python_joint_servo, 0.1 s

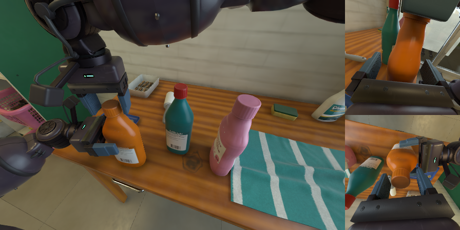R joints 147 16 -84 91 -69 80 83, 495 236 243, 0 0 -100, -36 93 0, 62. L joints 5 54 16 135 135 -43 -76, 491 245 144, 32 -95 1, -95 -32 2, 94. Torso joints 94. Camera 320 26 427, 70 23 -68, 31 -95 0
right.servo_j([2.570, 0.282, -1.471, 1.595, -1.198, 1.402, 1.452])
right.gripper.move(0.062)
left.servo_j([0.082, 0.951, 0.271, 2.352, 2.364, -0.756, -1.325])
left.gripper.move(0.094)
torso.move(0.094)

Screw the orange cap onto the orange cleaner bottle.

right.servo_j([2.573, 0.281, -1.472, 1.595, -1.198, 1.404, 1.456])
right.gripper.move(0.064)
left.servo_j([0.080, 0.950, 0.272, 2.354, 2.361, -0.751, -1.323])
